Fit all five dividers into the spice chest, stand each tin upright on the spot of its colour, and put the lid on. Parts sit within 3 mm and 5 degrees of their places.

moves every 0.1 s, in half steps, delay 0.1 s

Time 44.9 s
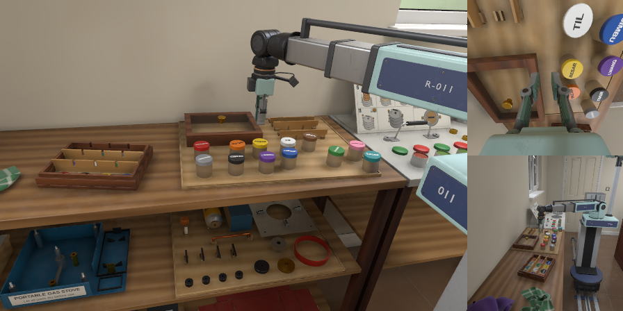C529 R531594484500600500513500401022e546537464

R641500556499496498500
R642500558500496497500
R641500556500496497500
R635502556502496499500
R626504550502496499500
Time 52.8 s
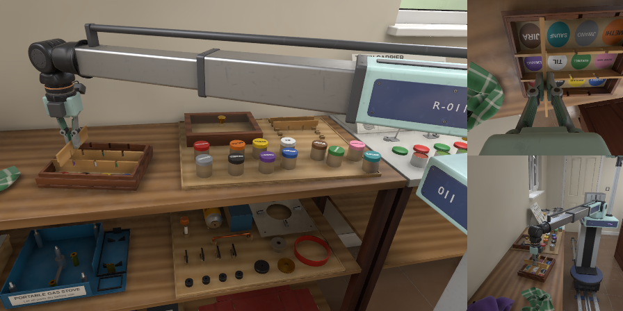C529 R397600440500600501600500500004e420543431

R500504500500500500500
hold
R500500500
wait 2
R504502505502500499500
R505504509504502499500
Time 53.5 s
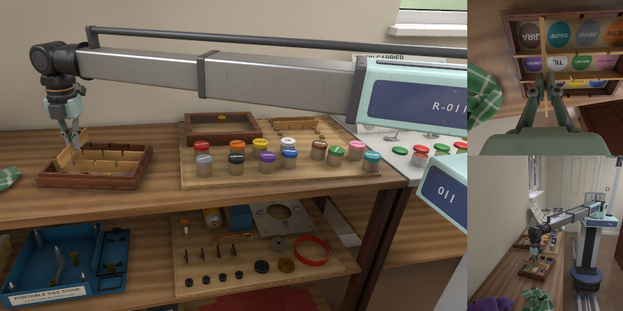C529 R397601440500600501600500500004e420543431

R505510509
R502514506
R501524502
R500532500
R500532500
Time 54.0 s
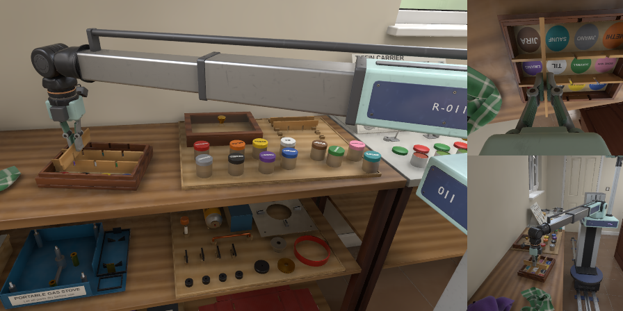C529 R398603441501600503600499499004e421546431

R500528500
R500522500
R500516500
R500512500
R500506500
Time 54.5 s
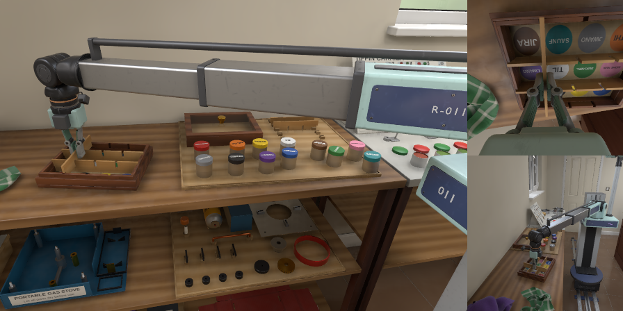C529 R397608441501600503600499499004e421550431

hold
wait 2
R499502498
hold
hold
R500504500
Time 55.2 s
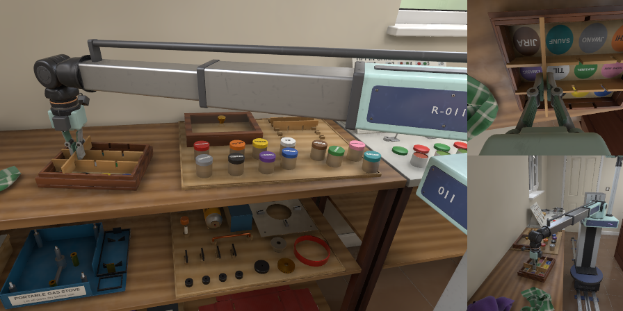C529 R397609441501600503600499499004e420550431

R500506500
R500512500497500500500
R500514503494500499500
R500516503
R500516503
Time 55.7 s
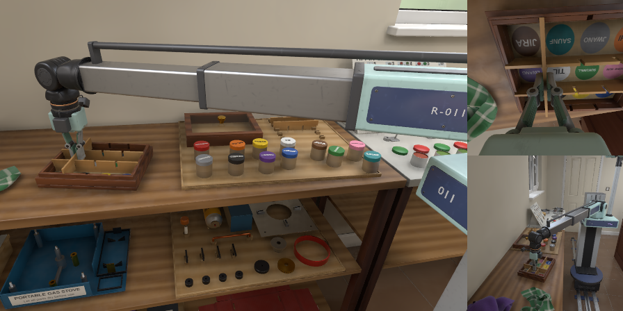C529 R397611441501600502600499500004e420552432

R500514500
hold
hold
R500502500500500500516
hold
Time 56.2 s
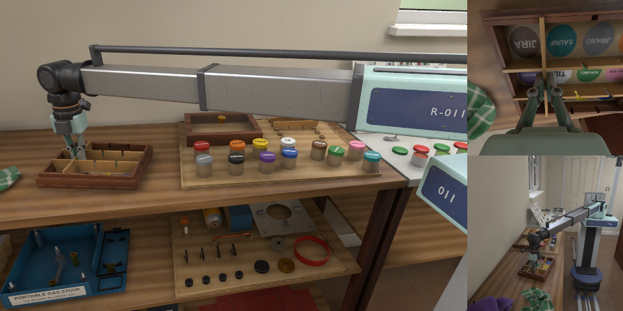C529 R397612441501600500600499500004e420553432

R500502500
hold
hold
hold
R500476500
R500452500
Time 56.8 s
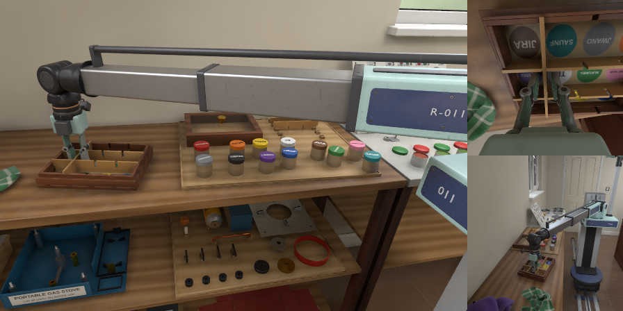C529 R397613441501600500600499500022e420553432

R501422502500506500500
R508410504500514500500
R533412515500520500500
R564424528500524500500
R596450543500526500500
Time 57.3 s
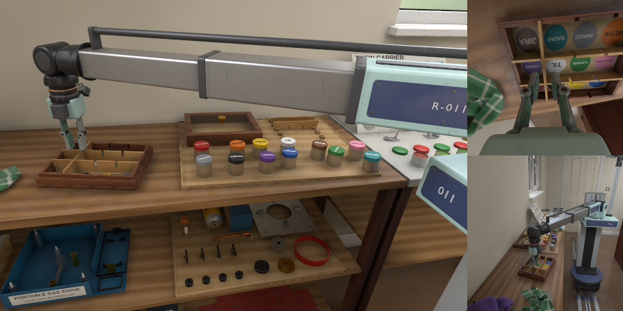C529 R399598442501600500600499493022e424539434

R619472555500530500500
R631488561500530500500
R638498563500530500500
R638500563502530499500
R641502563502532499500
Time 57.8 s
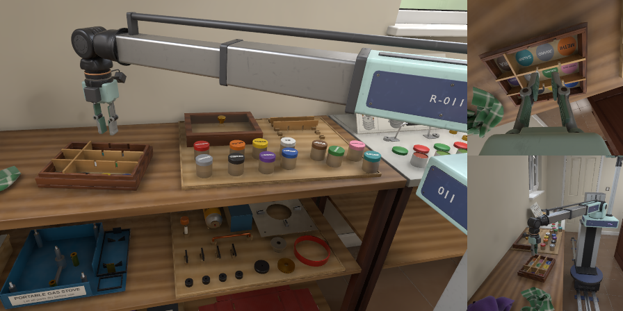C529 R420593452500600500597500476022e442536441

R640502562502532499500
R641502563500532500500
R640502565500532500500
R640502565500530500500
R640502565500530500500
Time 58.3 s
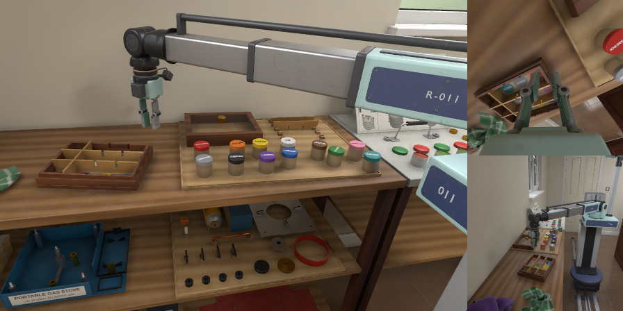C529 R450594465500600500589500454022e473537453

R641502563500530500500
R640500562500532500500
R640500562500532500500
R638500563500532497500
R640502565500532497500
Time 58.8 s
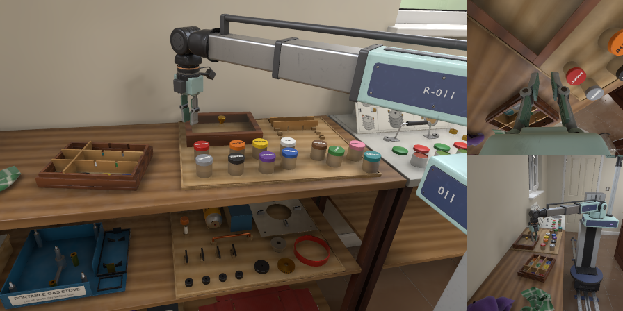C529 R477594478500600500577500436022e498537463

R640502565502530499500
R641502563500530500500
R641502563500530500500
R641502563500532500500
R640502565500532500500
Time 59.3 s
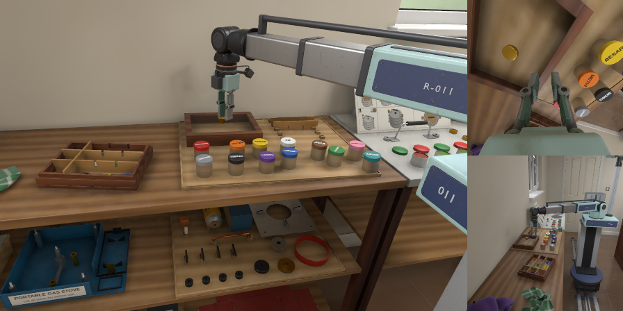C529 R504594490500600500563500422022e523537473

R640500565502532499500
R640500565502532499500
R640502562502530499500
R640502562500530500500
R640502562500530500500
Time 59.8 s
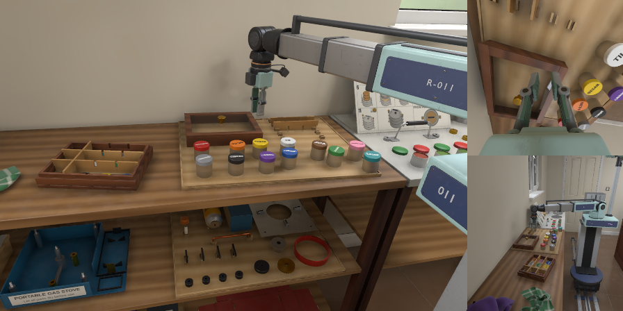C529 R531594503500600500545500411022e547537483

R640502565500532500500
R640502565500532500500
R636502563500530500500
R626504557500528500500
R602508546500522497500
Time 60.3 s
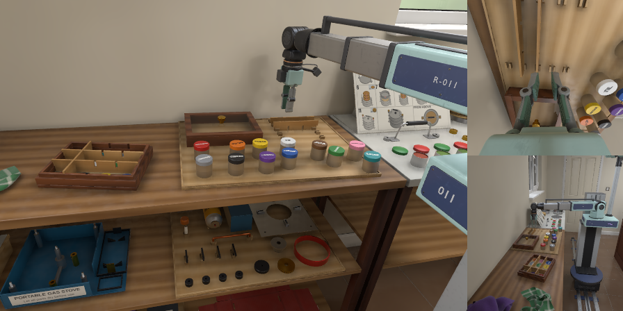C529 R555595514499600500527500404022e565538491

R576514534
R545520520
R523522510
R508518504
hold
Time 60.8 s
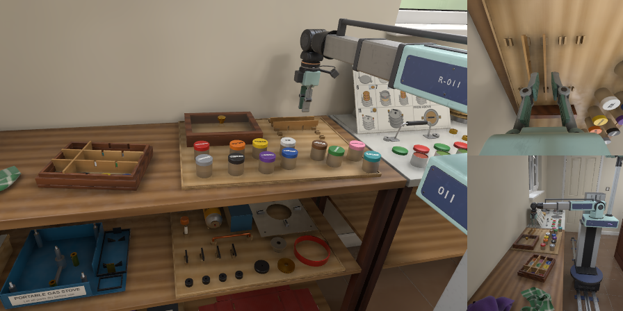C529 R569598520500600500518500402022e578540497

hold
hold
hold
R490514498
R481526495501502502500
R469540494
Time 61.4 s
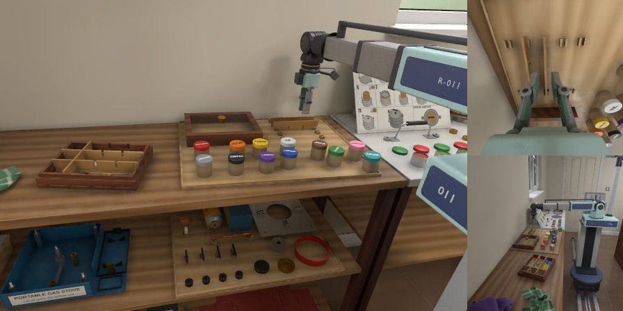C529 R569600520501600500518500402022e577542497

R467546494
R472550494
R482552497
R490550498498500501500
R497542500
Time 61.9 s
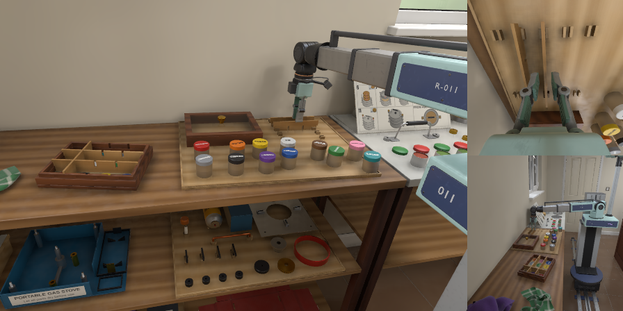C529 R564609519500600500517500401022e573550496

R499530498
hold
R500506500
hold
hold
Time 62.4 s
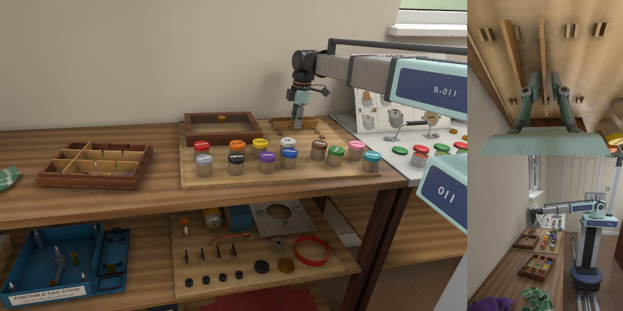C529 R564613519499600500517500401022e573554496

hold
R500500500500500500478
hold
hold
hold
hold
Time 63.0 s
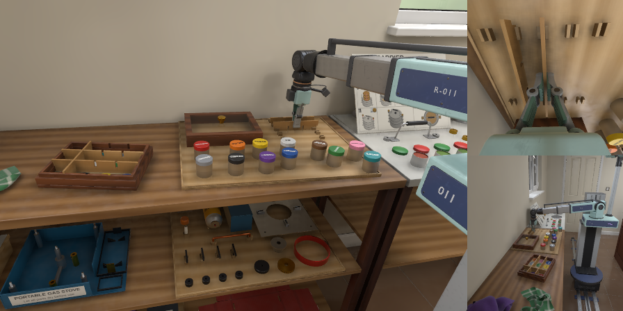C529 R564613519499600500517500401004e573554496

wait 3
R500478500
R500452500
R500424500
R497410497500498500500
R478408489500490500500
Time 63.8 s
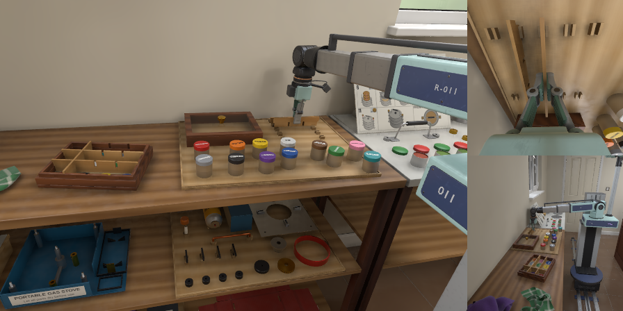C529 R564606519499600500517500401004e573546496

R454416475500482500500
R422436460500476500500
R398460446500472500500
R380480438500468500500
R371492432500466500500
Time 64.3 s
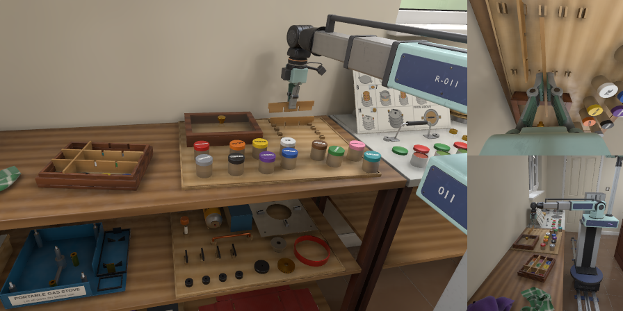C529 R554593514500600500528500404004e565536492

R368498432500466500500
R367500430500466500500
R367500430500466500500
R367500430501464502500
R367500430500466503500
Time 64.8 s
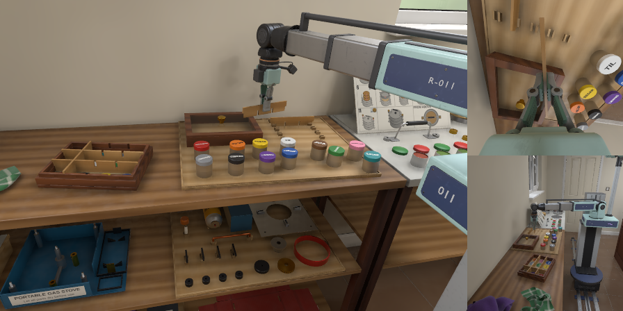C529 R526592500500600500550500414004e538535478

R365500429498466501500
R365500429498466501500
R365500429500464500500
R367500430500464500500
R365500432500466500500
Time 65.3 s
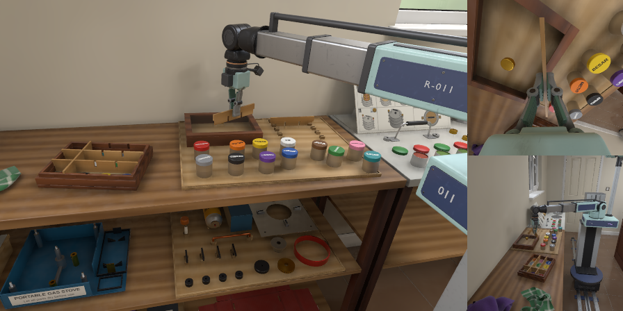C529 R501592486500600500569500428004e516535467

R365502432500466500500
R364502430500466500500
R365500429500466500500
R365500429498466501500
R367500430498466501500
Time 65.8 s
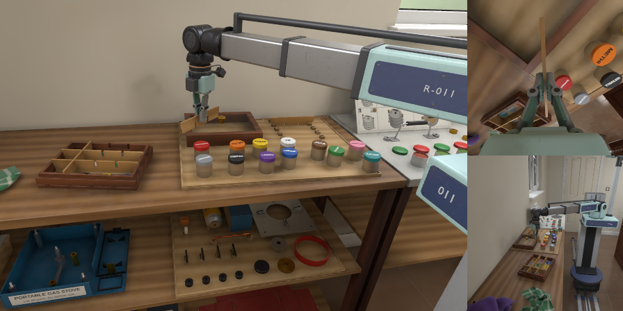C529 R475592473501600501584500446004e492535456

R367500430500466503500
R367500430501466502500
R367500430501466502500
R367500430500464500500
R367500430500464500500
